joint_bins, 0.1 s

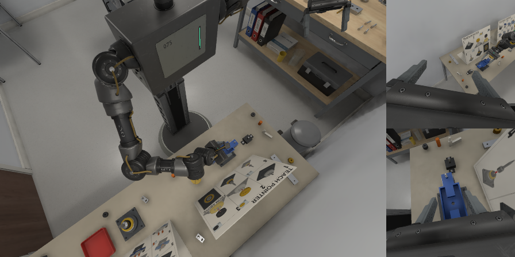R joints 37 26 -55 97 -62 -20 -136, 456 -30 933, 6 66 -75, 100 -10 0, 68. L joints -35 79 77 125 -70 23 -101, 420 448 1351, 67 -52 -53, -70 -69 -20, 110. Torso joints 902. Base. Camera 579 -297 1837, -33 22 -92, 64 77 -4

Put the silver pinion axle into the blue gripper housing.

125 124 128 133 133 115 138 64 128 128 128 128 128 128 128 255 128 128 128 128
